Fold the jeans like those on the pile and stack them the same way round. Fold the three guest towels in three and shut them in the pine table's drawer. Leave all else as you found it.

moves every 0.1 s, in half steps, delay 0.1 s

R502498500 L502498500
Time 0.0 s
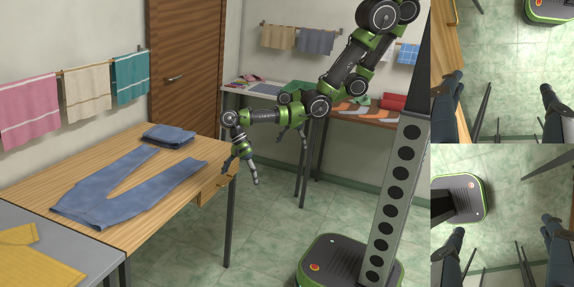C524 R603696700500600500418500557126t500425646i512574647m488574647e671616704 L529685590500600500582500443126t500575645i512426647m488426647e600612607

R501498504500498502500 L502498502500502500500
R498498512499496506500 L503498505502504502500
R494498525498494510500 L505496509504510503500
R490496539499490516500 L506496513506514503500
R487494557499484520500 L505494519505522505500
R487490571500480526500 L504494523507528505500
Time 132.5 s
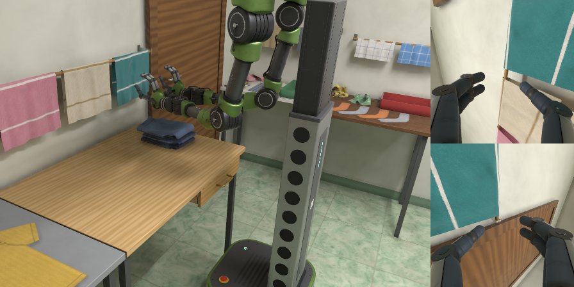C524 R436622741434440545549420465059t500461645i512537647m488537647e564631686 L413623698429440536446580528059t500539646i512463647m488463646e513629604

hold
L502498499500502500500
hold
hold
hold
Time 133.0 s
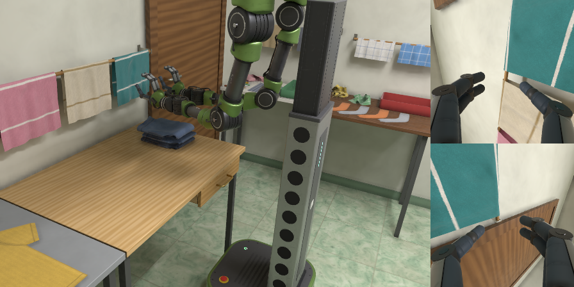C524 R435623741434439545550420466059t500461645i512537647m488537647e564631686 L414623699429440537446580528059t500539646i512463647m488463646e513629604

hold
hold
L503496496
R503496496
hold
L501498497
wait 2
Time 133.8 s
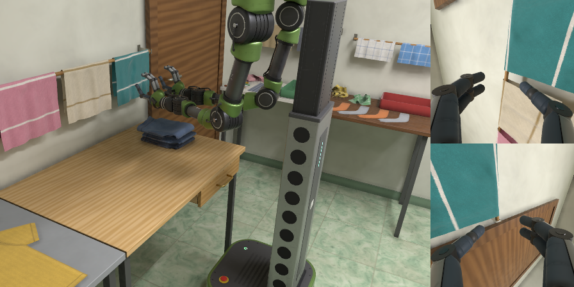C524 R436622741434439545550420466059t500461645i512537647m488537647e564631686 L414622699429440537446580528059t500539646i512463647m488463646e513629604

R502502499 L502502499
R502512499e496514502 L502512499e499512503
R502528499e496530502 L502528499e499530503
R502546499e496546502 L502544499e499546503
R502560499e496554502 L501560497e497554504
R501566497e496556500 L501566497e497556504
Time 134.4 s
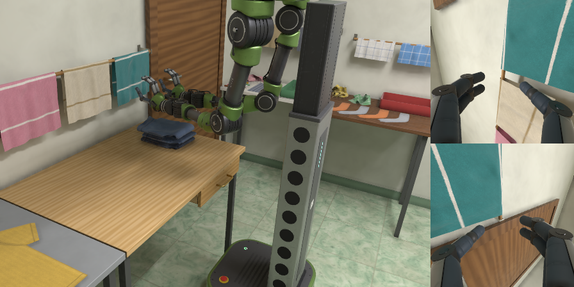C524 R436628741434439545550420466059t500461645i512537647m488537647e564635686 L414627699429440537446580528059t500539646i512463647m488463646e513633604

R501564497e496556500 L501564497e497556504
R501558497e496556502 L502558499e497556504
R502554499e498556501 L502554499e499556503
R502554499e498556501 L502554499e499556503
R502554499e498556501 L502554499e498556501
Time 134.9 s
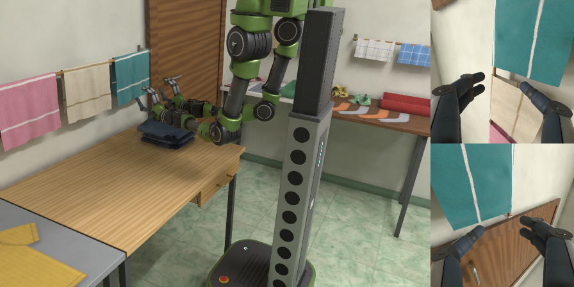C524 R435640741434439545550420466059t500461645i512537647m488537647e563646686 L413640699429440537446580528059t500539646i512463647m488463646e513644604

R502554499e498556501 L502554499e498556501
R502554499e498556501 L502552499e498556501
R502546499e498556501 L502546499e500556500
R502534499e500548500 L503534496e500548500
hold
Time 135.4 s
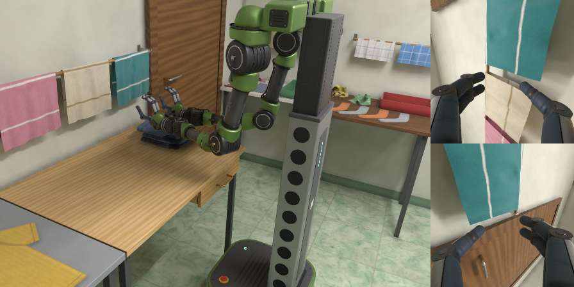C524 R435651741434439545550420466059t500461645i512537647m488537647e563657686 L413651699429440537446580528059t500539646i512463647m488463646e513655604

hold
L502500499
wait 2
R498498501 L498500501
R496498505 L496502505
R492498511 L490504507
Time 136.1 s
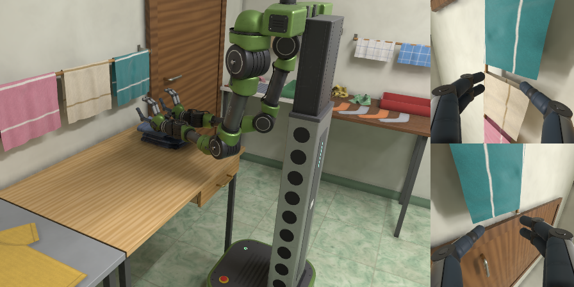C524 R435652741434439545550420466059t500461645i512537647m488537647e563661686 L413652699429440537446580528059t500539646i512463647m488463646e513659604

R489498517 L486506512
R482498523 L480508517
R478500527 L474510520
R475500529 L469510523
R470500529 L467508524
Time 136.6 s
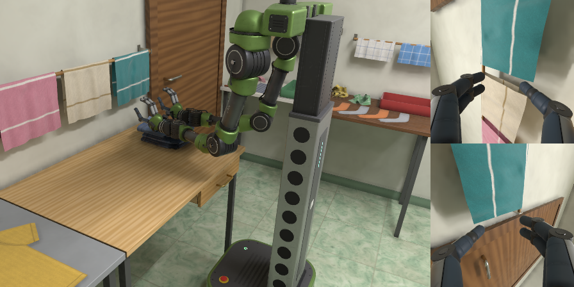C524 R433652745434439545550421466059t500461645i512537647m488537647e560660688 L410654701429439537446580528059t500539646i512463647m488463646e510657608

R470498529500502500500 L467506524
R467498528 L466504522
R467498524 L466502522
R465498523 L466500522
R464498521 L465500520
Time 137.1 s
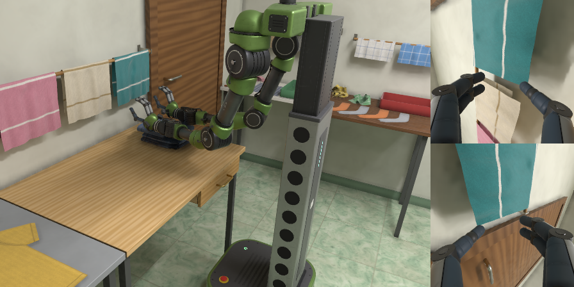C524 R426652751435439545550421465059t500461645i512537647m488537647e552658691 L403655706430439537446579528059t500539646i512463647m488463646e504654615

R464498521 L465498518
R463498519 L462496518
R463498519 L462496518
R464494517 L464494517
R465490516 L469488514
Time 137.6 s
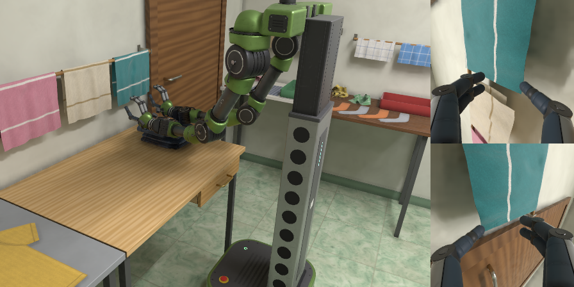C524 R419652755435439545550421465059t500461645i512537647m488537647e543654695 L396655711429439537446579528059t500539646i512463647m488463646e497649621

R476478510 L480478508
R488468506 L488468504
R496458502 L498458501
R501456497 L502456499
R503460496 L504460498
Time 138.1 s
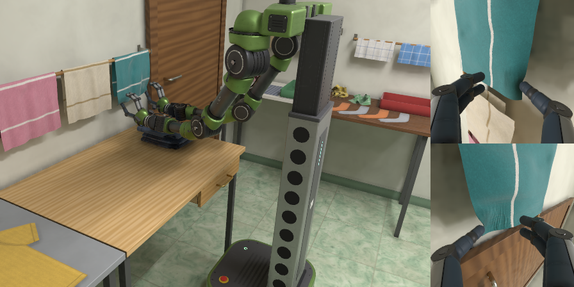C524 R414648758435439545550421465059t500461645i512537647m488537647e539652696 L391651713429439537446580528059t500539646i512463647m488463646e494646624

R501464497 L502464499
R501472497 L501472497
R502478499 L501480497
L503488496
hold
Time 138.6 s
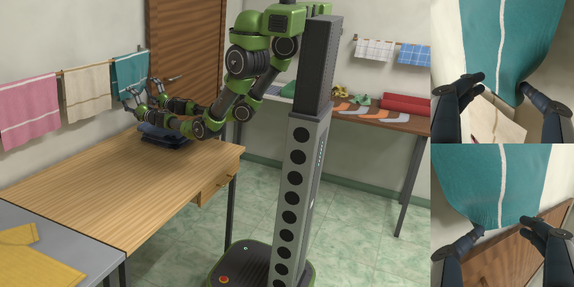C524 R414642758435439545550420466059t500461645i512537647m488537647e540652696 L391645713429440537446580528059t500539646i512463647m488463646e495647622

hold
hold
hold
hold
hold
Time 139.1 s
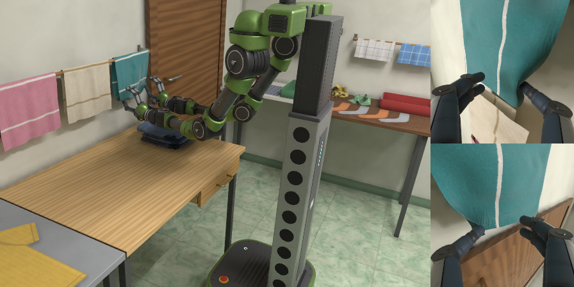C524 R414642758435439545550420466059t500461645i512537647m488537647e540653696 L391644713429440537446580528059t500539646i512463647m488463646e495648622

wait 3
R503500496t500498500i500503500m500503500 L503500496t500502500i500498500m500497500
R504502495t500497500m500504500 L504504495t500503500i500496500m500496500
R508508494i500503500m500503500 L506510495i500497500m500497500
R511514494 L509514495
R512518494 L511516494
R512520494500498500500 L512518494
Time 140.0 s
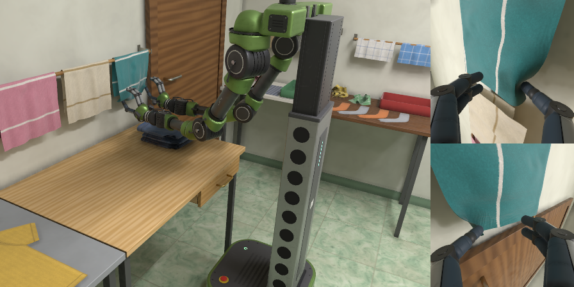C524 R414643757435439545550421466065t500458645i512540647m488540647e541653696 L392646712429440537446580528065t500541646i512460647m488460646e496648622

R512522494 L510520493
R511522494 L510522493
R509522495 L506524495
R505522497 L505524497
R504522498 L504524498
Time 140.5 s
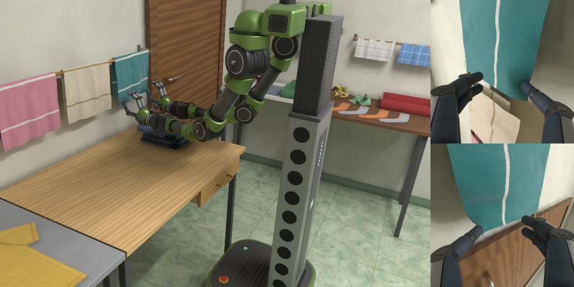C524 R416648756434439545550420466065t500458645i512541647m488540647e542654695 L393651711429440537446580528065t500541646i512460647m488460646e496648622

R502522499 L502524499
R497518499 L498520501
R492514502 L492514502
R487508505 L487508505
R482504509 L481502507
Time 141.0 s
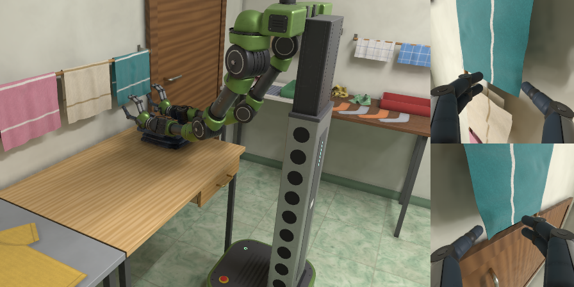C524 R416652757434439545550421466065t500458645i512541647m488540647e541653696 L393655712429439537446580528065t500541646i512460647m488459646e495647623

R480500510 L478498509
R480496510 L478496509
R481494507 L480492508
R484490508 L483488507
R488488504 L488480506
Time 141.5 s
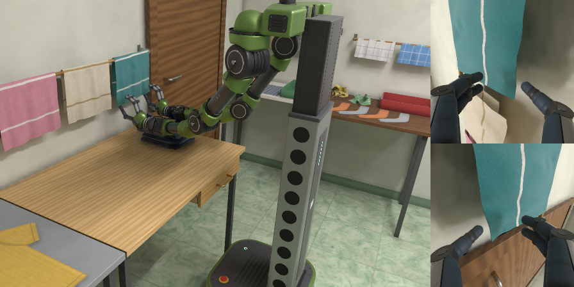C524 R412653759434439545550421466065t500458645i512541647m488541647e536650698 L389656714429439537446580528065t500541646i512460647m488459646e490642628

R495482503 L493476504
R497480499 L498472501
R499478498 L502470499
R501478497 L504470498
R501478497 L504470498
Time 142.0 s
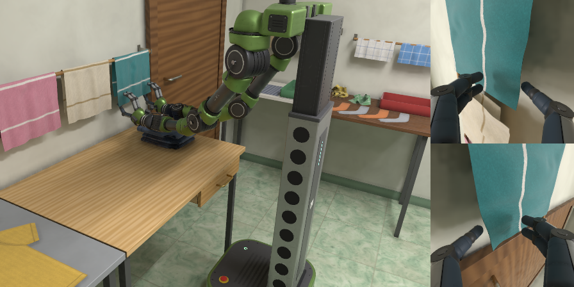C524 R410650760434439545550420466065t500458645i512541647m488541647e534649698 L387652715429440537446580528065t500541646i512460647m488459646e489642628

R504478498 L504472498
R504478498 L503470496
R507478496 L506472495
R512480494 L510474493
R517482489 L518480491
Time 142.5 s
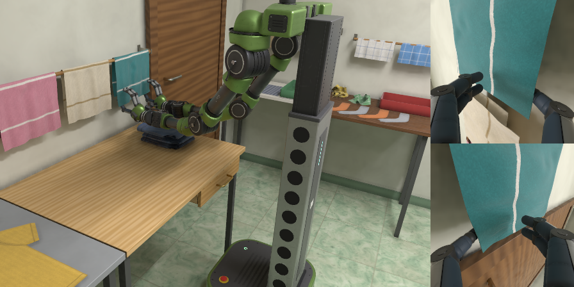C524 R410647760434439545550420466065t500458645i512541647m488541647e535650698 L387647715429440537446580528065t500541646i512460647m488459646e491644626

R520486487 L521484489
R520490487 L523488488
R520492490 L522492486
R516494492 L519494488
R512496494 L513496491
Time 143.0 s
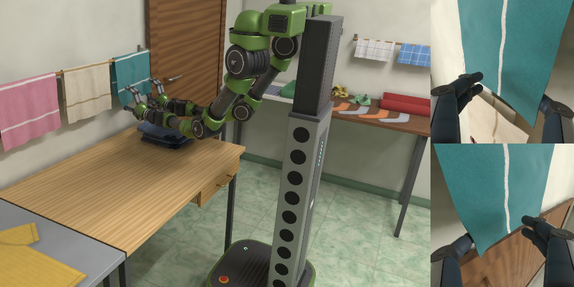C524 R413644758434439545550420466065t500458645i512541647m488541647e539652696 L390644713429440537447580528065t500541646i512460647m488459646e495647623

hold
L504496495
hold
R504496498
hold
hold
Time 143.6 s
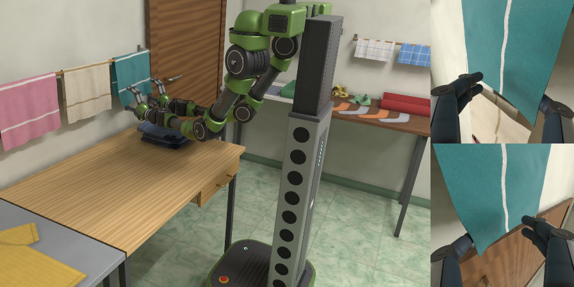C524 R414644757434439545550420466065t500458645i512541647m488541647e541653696 L392644712429440537446580528065t500541646i512460647m488459646e496648622

hold
hold
R501500497t500503500i500497500m500497500 Lt500497500i500503500m500503500
Rt500506500i500495500m500495500 L502500499t500494499i500505500m500505500
R501502497t500503500i500497500m500497500 L502502499t500497500i500503500m500503500
R502502499t500505500i500496500m500496500 L502502499t500495500i500504500m500504500
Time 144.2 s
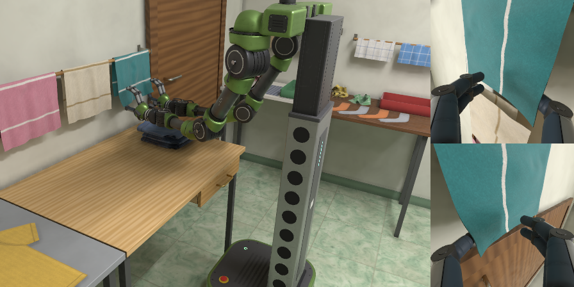C524 R415644757434439545550420466059t500462645i512538647m488538647e541653696 L392644712429440537446580528058t500538645i512463647m488462647e496648622

R502502499t500514497i500489498m500489498 L502502499t500486497i500511498m500511498
R502502499t500505500i500495500m500495500 L501502497t500495500i500505500m500505500
R502502499t500503500i500495500m500495500 L501502497t500497500i500504500m500505500
R502502499t500503500i500497500m500497500 L501504497t500497500i500503500m500503500
R500502500t500502501i500498501m500498501 Lt500498500i500503500m500502500
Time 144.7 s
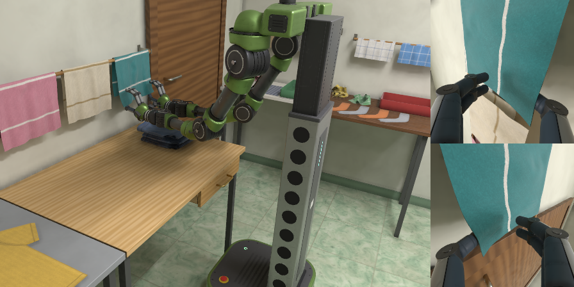C524 R414645757434439545550420466044t500470645i512530646m488530646e540653696 L392645712429440537446580528044t500530645i512469646m488470646e496648622

R500502500t500504500i500497500m500497500 L500504500t500495500i500504500m500503500
R500502500t500513497i500490498m500490498 Lt500487497i500510498m500510498
R501502497t500504500i500495500m500495500 L500502500t500497501i500504501m500504501
R501502497t500502501i500496501m500496501 L501502497t500499501i500504501m500503501
R501502497t500501502i500498501m500497501 L501504497t500500502i500503501m500502501
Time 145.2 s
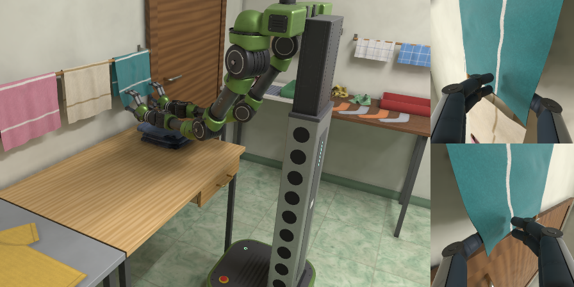C524 R414647757434439545550420466027t500479644i512523646m488523646e540653696 L391646713429439537446580528027t500521644i512477646m488477646e495647622

R502502499i500496500m500496500 L501504497i500505500m500504500
R502502499t500504499i500496499m500496499 Lt500496500i500505500m500505500
R502502499t500513495i500489497m500489497 L502502499t500496500i500505500m500505500
R502502499t500504500i500496500m500496500 L501502497t500495500i500505500m500504500
R501502497i500497501m500497501 L501504497t500495500i500505500m500505500
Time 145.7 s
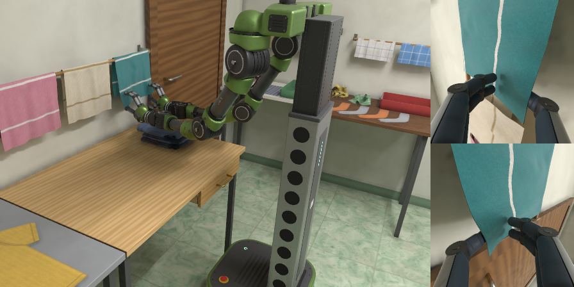C524 R414648758434439545550420466012t500486643i512516645m488515645e540652696 L391647713429440537446580528019t500518645i512483647m488482646e495647623

R501502497t500499503i500499502m500499502 Lt500495500i500505500m500505500
R501502497t500502501i500497501m500497501 L502502499t500496500i500505500m500505500
R502502499t500504500i500495500m500495500 L502502499t500497500i500503500m500505500
R502500499t500507497i500494498m500494498 Lt500493497i500506498m500505498
Rt500513494i500489496m500489496 Lt500499500i500501500m500502500
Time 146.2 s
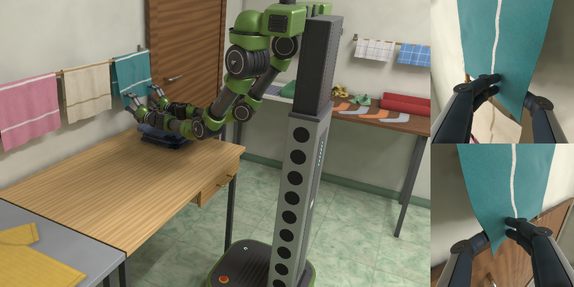C524 R414649758434439545550420466007t500488645i512512647m488512647e539652696 L391648713429440537446580528006t500512645i512489647m488488646e495647623

Rt500502499i500498499m500498499 L501498497
Rt500503499i500497499m500497499 Lt500499502i500502501m500502501
Rt500510495i500491496m500491496 Lt500496500i500504500m500504500
Rt500519489i500484492m500483492 Lt500495500i500505500m500505500
Rt500520488i500484492m500483491 Lt500495500i500506500m500505500
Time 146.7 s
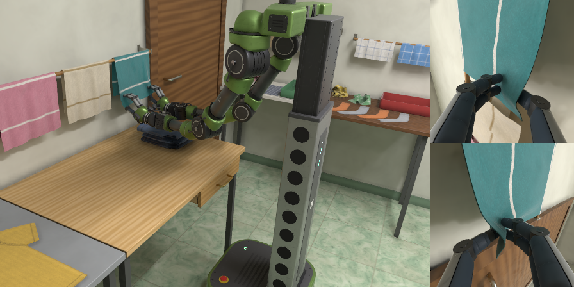C524 R414649758434439545550420466000t500495642i512506644m488506645e539652696 L391648713429440537446580528000t500508645i512493647m488492646e494647623

Lt500495500i500505500m500505500
Lt500494499i500506499m500506499
Rm500484492 Lt500496498i500504498m500503499
Lt500486493i500512494m500511495
Lt500476486i500520489m500519490
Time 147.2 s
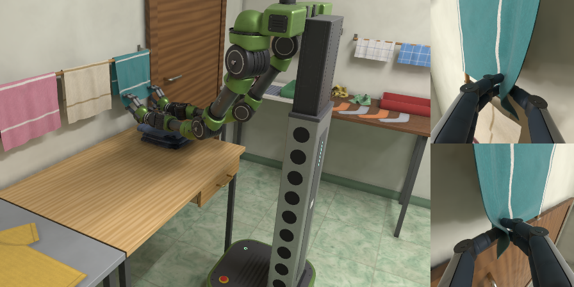C524 R414649758434439545550420466000t500496641i512505644m488505644e539652696 L391648713429440537446580528000t500507647i512495648m488494648e494647623

Lt500470480i500525486m500524486
hold
hold
Lt500472482m500522488
hold
